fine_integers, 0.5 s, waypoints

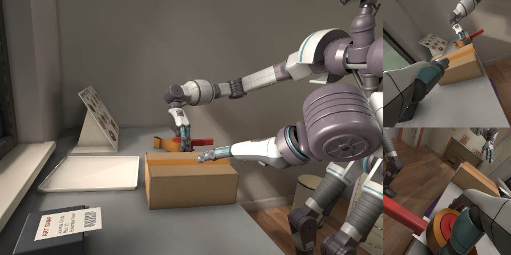R 654 -372 823, 0 0 -100, -3 100 0, 101, tips 22 -2 153, 30 120 156, 6 119 155. L 712 276 922, 6 -16 -99, -33 93 -17, 35, tips 72 -128 92, 38 -177 120, 6 -190 126. Base. Camera 972 653 1177, -32 -91 -25, -95 32 7
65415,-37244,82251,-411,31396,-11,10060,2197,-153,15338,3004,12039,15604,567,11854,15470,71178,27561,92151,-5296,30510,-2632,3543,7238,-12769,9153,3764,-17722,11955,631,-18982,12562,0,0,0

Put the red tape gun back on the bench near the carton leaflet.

66805,-39002,85002,3345,31225,-27,8747,2097,2947,15438,2933,10588,15879,558,10725,15454,71159,27581,92199,-5293,30504,-2635,3503,7172,-12821,9155,3772,-17718,11961,636,-18915,12569,-9,-2,0
